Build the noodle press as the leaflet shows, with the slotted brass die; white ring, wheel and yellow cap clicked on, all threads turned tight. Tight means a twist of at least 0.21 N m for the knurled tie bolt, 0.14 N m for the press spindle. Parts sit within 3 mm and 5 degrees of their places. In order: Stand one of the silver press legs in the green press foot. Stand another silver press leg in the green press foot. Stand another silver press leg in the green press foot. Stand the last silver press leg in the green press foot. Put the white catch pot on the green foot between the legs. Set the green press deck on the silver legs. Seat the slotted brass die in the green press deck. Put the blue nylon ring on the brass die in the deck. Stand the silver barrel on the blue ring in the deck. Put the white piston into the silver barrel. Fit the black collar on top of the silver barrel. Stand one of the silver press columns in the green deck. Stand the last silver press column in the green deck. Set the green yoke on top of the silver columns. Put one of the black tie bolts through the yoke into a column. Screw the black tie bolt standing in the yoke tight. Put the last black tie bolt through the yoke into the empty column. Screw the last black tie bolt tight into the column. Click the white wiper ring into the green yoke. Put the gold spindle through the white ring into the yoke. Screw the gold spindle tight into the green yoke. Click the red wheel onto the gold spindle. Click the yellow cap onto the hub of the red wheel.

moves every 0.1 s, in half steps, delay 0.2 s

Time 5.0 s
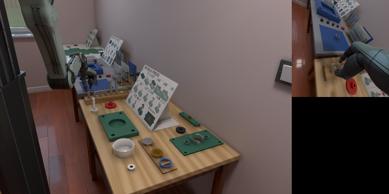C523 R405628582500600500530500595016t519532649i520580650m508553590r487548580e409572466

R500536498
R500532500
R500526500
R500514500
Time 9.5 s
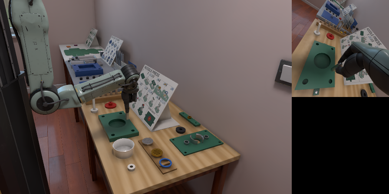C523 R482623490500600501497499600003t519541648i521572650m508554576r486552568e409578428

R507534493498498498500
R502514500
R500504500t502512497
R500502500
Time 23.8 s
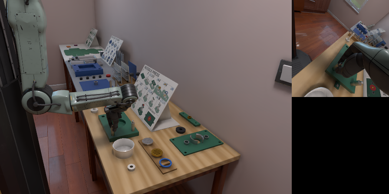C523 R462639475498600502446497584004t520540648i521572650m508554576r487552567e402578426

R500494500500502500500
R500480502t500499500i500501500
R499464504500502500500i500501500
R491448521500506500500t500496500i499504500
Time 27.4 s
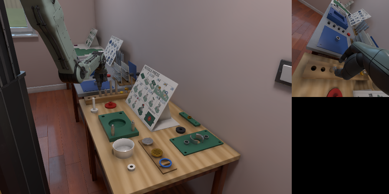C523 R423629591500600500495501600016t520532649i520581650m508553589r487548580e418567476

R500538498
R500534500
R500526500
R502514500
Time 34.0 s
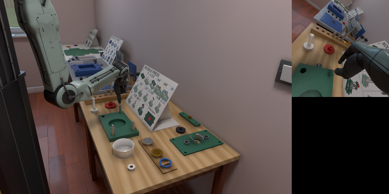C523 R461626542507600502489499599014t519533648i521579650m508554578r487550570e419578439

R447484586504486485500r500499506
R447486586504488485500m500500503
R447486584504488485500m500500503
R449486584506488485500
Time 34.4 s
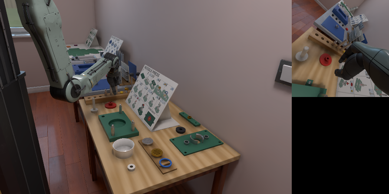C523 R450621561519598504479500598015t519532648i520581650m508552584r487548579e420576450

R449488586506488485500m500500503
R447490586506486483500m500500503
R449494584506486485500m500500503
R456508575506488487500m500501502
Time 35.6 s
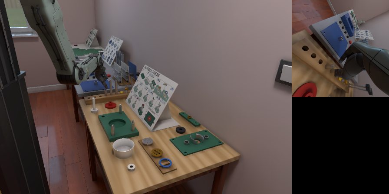C523 R431628595539591517461500592016t519532648i520581650m508552589r487548579e417568473

R500514498
R500528498
R500536498
R500538498500502500500
R500534498
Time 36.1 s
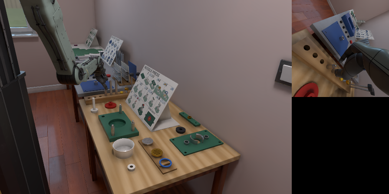C523 R431632594539591516461500592016t519532648i520581650m508552589r487548579e417568474

R498526500500500500500
R498514500
hold
hold
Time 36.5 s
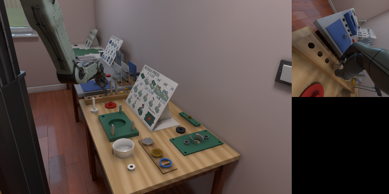C523 R431638594539591516462500592016t519532648i520581650m508552589r487548579e417568475

Rt500501500i500497500
Rt500504500i500494500
hold
Rt500504500i501494500
Rt500503500i501494500
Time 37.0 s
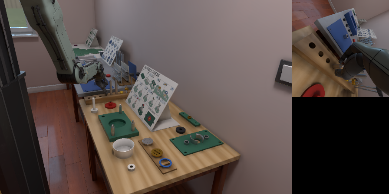C523 R431639594539591516462500592011t519534648i521577650m508552589r487548579e417568475

Rt500503500i501494500
Rt500504500
Rt500503499i500496498
Rt501507498i501492497m500500497r500500497
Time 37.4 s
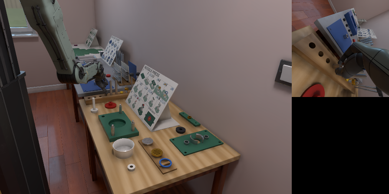C523 R431639594539591516462500592006t520537649i521571651m508552589r487548579e417568475

Rt501511497i502488496m500499496r500500496
R502496500i502489497m500500496
R502480500t501511497m500500496r500500497
R500462500m500500496r500500497
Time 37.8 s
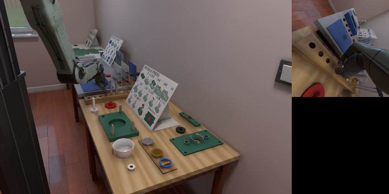C523 R431639594539591516462500592004t519538648i522570650m508552586r487548576e417568475

R499452494m500500496r500500497
R502452484500502500500m500500496r500501497
R506466457498506500500m500500496r500501497
R509482428498512500500
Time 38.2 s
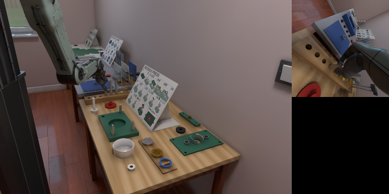C523 R431630593539591516462500592004t519538648i522570650m508552581r487548572e416569471

R512492408500514498500t502511497m500501497r500501497
R512496397500514498500
R512500393498516500500
R512502393498516500500m500501499r499502499
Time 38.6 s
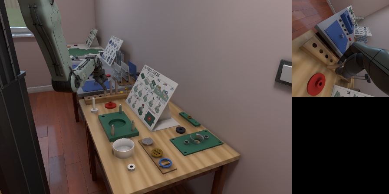C523 R433626577540591513470500595004t519538648i522570650m508553577r487550569e415576453

R514502393498516498500
R514502393498516498500
R514502393498514498500
R514502393498514498500
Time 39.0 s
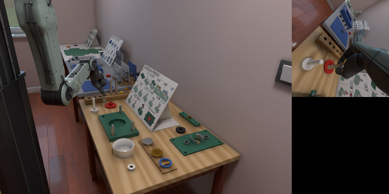C523 R435626553541591508481500598005t519538648i522570650m508554576r486552567e413579431

R513506399498516498500
R512512408498514500500
R507522434500510500500
R503530465500506498500t503511497
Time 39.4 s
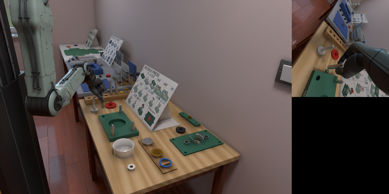C523 R437627530542591503491500600005t519538648i522570650m508554576r486552567e411577411

R502524488
R501514496
R500506500
hold
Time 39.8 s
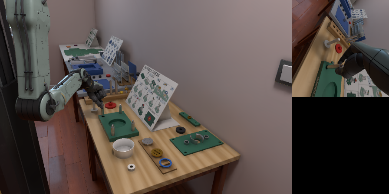C523 R438632523542591502495500600005t520538648i522570650m508554576r486552567e410576407

hold
hold
R502502500
R504506499502500502500
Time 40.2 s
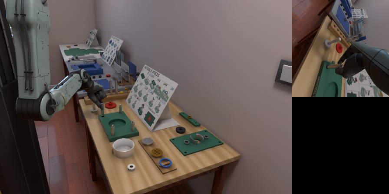C523 R438632523543590502495500600005t520538648i522570650m508554576r486552567e410576407

R504510497504500501500
R502512498
R500510500
R500510502
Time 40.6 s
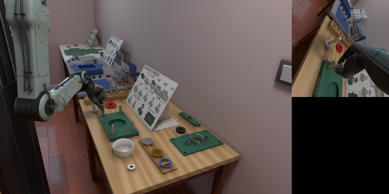C523 R439634523542591503495499600005t520538648i522570650m508554576r486552567e410576406

R500512500
R500510500
R500510500
R500510500
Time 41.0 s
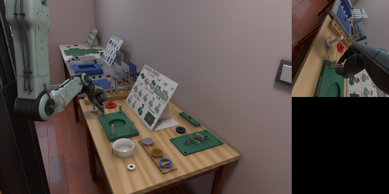C523 R439637523542591503495499600005t520538648i522570650m508554576r486552567e410576406

R500510500
R500506500
hold
hold
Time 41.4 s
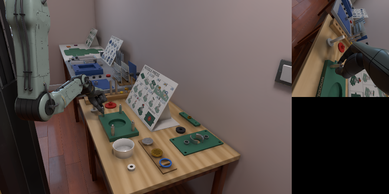C523 R439639523542591503495499600005t520538648i522570650m508554576r486552567e410576406

Rt502506498i501494498
Rt500501500i500499500
Rt500499500i500501500
R500494500
R500480500t500499500i500501500
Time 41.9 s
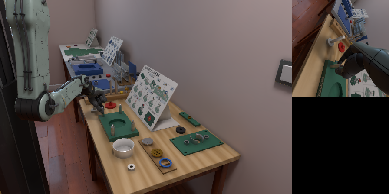C523 R439639523542591503495499600006t520537648i522571651m508554576r486552567e410576406

R500460500i500501500
R500432500500500502500t500496500i499505500
R502410500499500506500t500492500i498510499m500498504r500498505
R508398497497500510500t500490500i498512499m500499504r501497508
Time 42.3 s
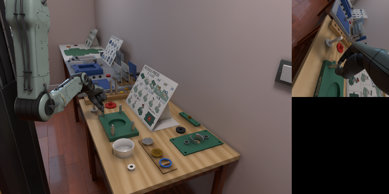C523 R439632523542591504495498600008t519536648i522572651m508554576r486552567e409576406

R515394494498502514500t500489500i499512500m500499509r501497508
R528398486498502516500t500489500i499511500m500500505r500499506
R541408476496500517500t500488500i500511500m499500507r500500504
R552432469496500515500t500488500i500511500m499500505r500500503
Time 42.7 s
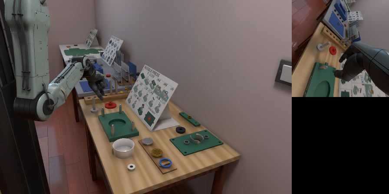C523 R441610522534594503495498600027t519524648i520587650m508553583r487549576e407576410

R562458465498500514500t500489500i500511500
R564476463498500512500t500489500i500510500m500500502
R563494461497500510500t500489500i500510500
R565506461497502510500t500489500i500510500
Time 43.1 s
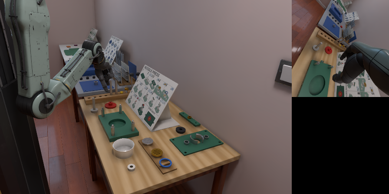C523 R450597516524597503495498600046t519511649i520599650m508553589r487549579e405577416

R565514457498502512500t500489500i500511500
R562522449496500513500t500489500i500511500
R559528444496500513500t500491499i500509499
R554534434498500512500t500496499
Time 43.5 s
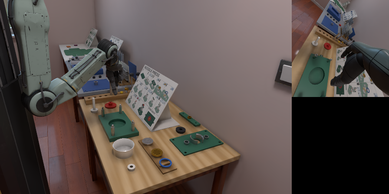C523 R466599505514599502495498600071t519494649i519616650m508553589r487549579e406578424

R550538423498500514500t501500500
R537544414496502513500t500501500
R526550410495502509500
R512552408497500504500
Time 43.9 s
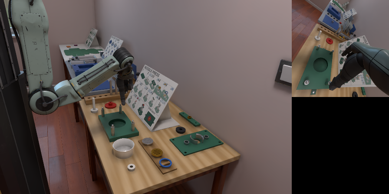C523 R477606489503600502495498600079t519489648i519622649m508553589r487549579e407578427

R502554407
R496556408
R494558410
R495560414
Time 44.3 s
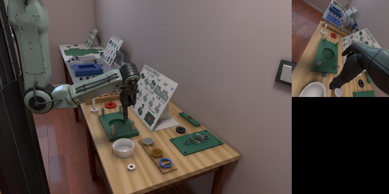C523 R479618469500600502495498600079t519489648i519622649m508553589r487549579e401578428

R493562420
R494560442
R496554468
R498538486
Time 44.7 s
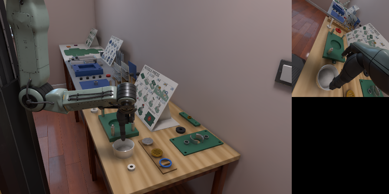C523 R477631451500600502495498600079t519489648i519622649m508553589r487549579e399578431

R499518496
R500506500
R500502500
hold
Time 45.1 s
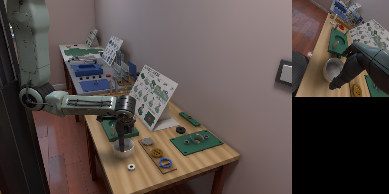C523 R477638448500600500495500600079t519489648i519622649m508553589r487549579e399578432

hold
R504516499
R508532501
R506536501
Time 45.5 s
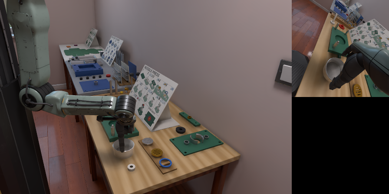C523 R477639448500600500495500600079t519489648i519622649m508553589r487549579e399578432

R502532500
R498518500
hold
R498500500
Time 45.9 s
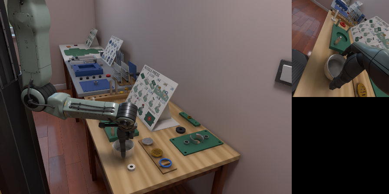C523 R478646448500600500495500600079t519489648i519622649m508553589r487549579e401578431

hold
Rt500505501i500496501
Rt500508501i500492501
R500500500
Rt500504500i500496500
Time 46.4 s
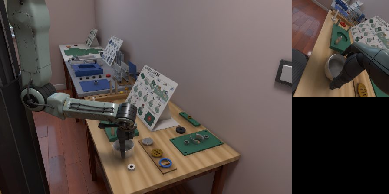C523 R478646448500600500495500600075t519492648i519620650m508553589r487549579e400578431

Rt500498500i500496500
Rt500498500i500496500
Ri500499500
Rt500507501i500497501m500500499
Rt500513501i500491501m500500496r500500497
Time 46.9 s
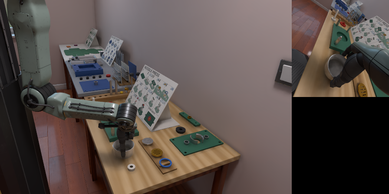C523 R478646448500600500495500600067t519496649i520611650m508553589r487549579e400578431

Rt501517501i501485501r500500496
R500496500t500515501m500500496
R500478502t500515501i501485501m500500496r500500497
R503458508r500500497
R509436525m500500496r500500497
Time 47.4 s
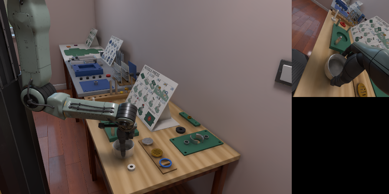C523 R478644448500600500495500600063t520499649i520610651m508553584r487549575e400578431

R514422545500502500500m501500496r500501497
R520420562500516500500
R524426571500530500500m500500497r500501497
R523428578502536500500
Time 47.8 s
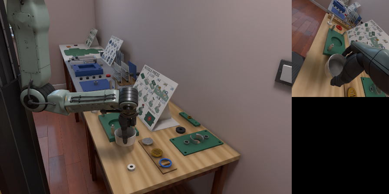C523 R481628457500600499500501600063t519499649i520610651m508553579r487549571e400578430

R517428580502538500500m500501498r500501497
R506426578502538500500
R498422573504538499500
R485418567504538499500
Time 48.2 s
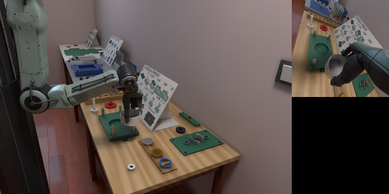C523 R485612475500600498528502596064t519499649i520610651m508554576r487551568e400578427

R476416562502538500500
R469418553502534500500
R464422547502532500500
R461432544502530500500
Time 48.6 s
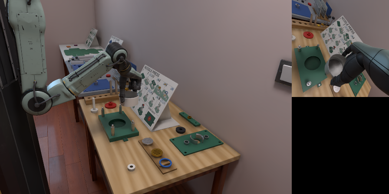C523 R480594488500600499554501584064t519499649i520610651m508554576r487551568e402578424

R461444540502528500500
R459460538502526500500
R460490536502524502500
R464524533500522502500
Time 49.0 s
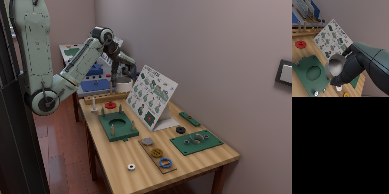C523 R471582497501600500571500570064t519499649i520610651m508554576r487551568e407578423

R471562526500524500500
R478590519500524500500
R487604510502514500500
R493608505
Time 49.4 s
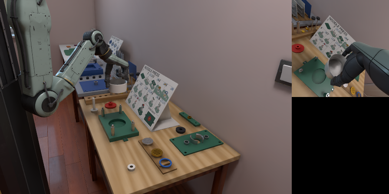C523 R465594504500600499583500556064t519499649i520610651m508554576r487551568e406578417

R496610501
R498610498
R500608498
R500600498
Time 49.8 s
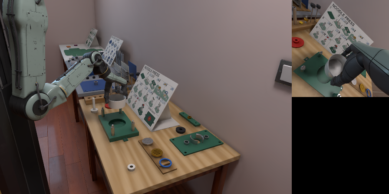C523 R464618504500600500584500554064t519499649i520610651m508554576r487551568e402576409

R500580498
R500558498
R500532500
R500512500
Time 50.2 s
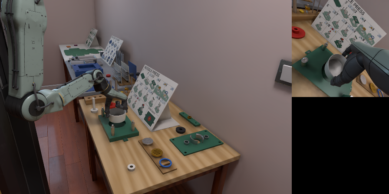C523 R463636504500600500584500554064t519499649i520610651m508554576r487551568e401575407

hold
R502500498
hold
R500500500
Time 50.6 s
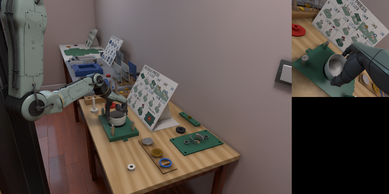C523 R464637504500600500584500554064t519499649i520610651m508554576r487551568e401575407

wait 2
R500500500t501514501m500500499r500501500
R498504500
R498508498
R498510498
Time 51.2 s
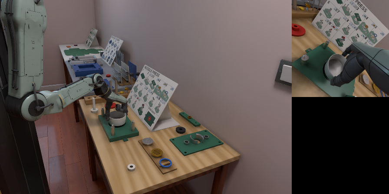C523 R463638504500600500584500554064t520499649i520610651m508554576r487551568e401575407

R498510500
R500510500
R500510500
R500510500
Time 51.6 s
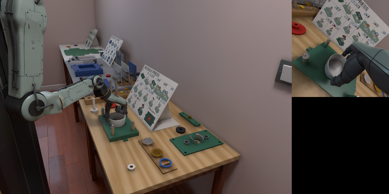C523 R463641504500600500584500554064t520499649i520610651m508554575r487552568e401575407

R500510500
R500510500
R500510500
R500510500
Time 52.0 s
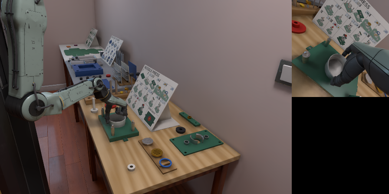C523 R463643504500600500584500554064t520499649i520610651m508554575r487552568e402576407

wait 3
Rt500508501i500492501
Rt500501500i500499500
Rt500499500i500501500
R500494500
R500478500t500499500i500500501
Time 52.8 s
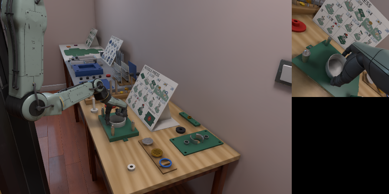C523 R463644504500600501584499554065t520498649i520612650m508554575r487552568e402576407

R500458500i500501500
R500432500500506500500t500496500i500504500
R502410500500512500500t500495500i500507499m500499506r500498505
R508398497500518502500m500499507r500499506
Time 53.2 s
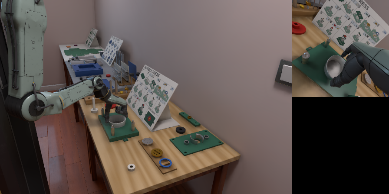C523 R463638504500600501584499554068t520496649i520613651m508554575r487552568e402575407

R516396496498526502500m500501508r500499506
R533402492498530500500i500501500m499500507r500499506
R550412485498530500500i500501500m499500506r500499505
R572436478498530500500m500499504r500499504
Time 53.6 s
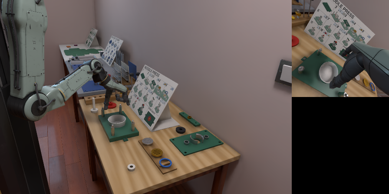C523 R466615503500600501592499539076t520492649i520620650m508553584r487550574e404577411

R589464474498530500500m500500502
R599494469498530500500m500500501
R603518468498530498500r500500501
R603530468498532498500
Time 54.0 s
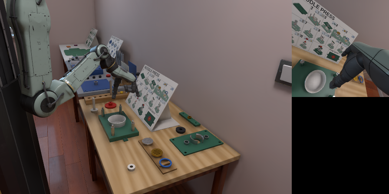C523 R482604498500600502598500518076t520491649i520621650m508553589r487549579e408578423

R601534468498532498500
R599534469498530498500
R599536469498530498500
R601536468500530498500
